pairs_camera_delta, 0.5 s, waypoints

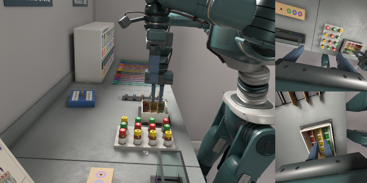R 78 33 1022, -6 94 33, 100 6 0, 18. L 42 -52 689, -5 94 32, 2 -32 95, 110. Base. Camera 426, 5 -95 -32

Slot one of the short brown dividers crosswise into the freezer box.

R: position x=-50 y=-55 z=+163 rotation rx=+0.1 ry=+0.1 rz=-0.1 | L: position x=+0 y=+0 z=+0 | base forward=+0 left=+0 turn_left=+0.0
